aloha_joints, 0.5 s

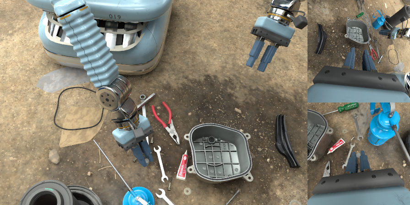R joints -37 92 -7 64 131 -2 33, 581 257 75, 41 42 -81, 76 -65 5, 13. L joints 73 25 -3 119 67 47 49, 312 525 232, 68 -25 -69, -4 -95 31, 26. Torso joints 20. Camera 880 337 844, -54 -10 -84, -18 98 0
[1.268, 0.431, -0.055, 2.080, 1.171, 0.825, 0.851, 0.27, -0.644, 1.597, -0.129, 1.109, 2.280, -0.043, 0.569, 0.14, 0.020]

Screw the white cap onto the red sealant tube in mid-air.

[0.909, 0.443, 0.081, 2.186, 1.436, 0.127, 0.853, 0.27, -0.470, 1.400, 0.135, 1.360, 2.045, -0.236, -0.087, 0.11, 0.020]
